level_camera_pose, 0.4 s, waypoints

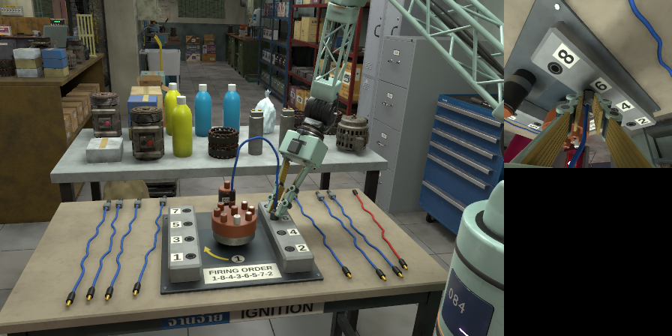R 94 560 1150, -39 82 -41, 75 2 -66, 20. Base. Camera 655, 1 35 94, 100 -3 0
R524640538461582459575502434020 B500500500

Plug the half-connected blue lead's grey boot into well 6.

R523640538460582459575503434036
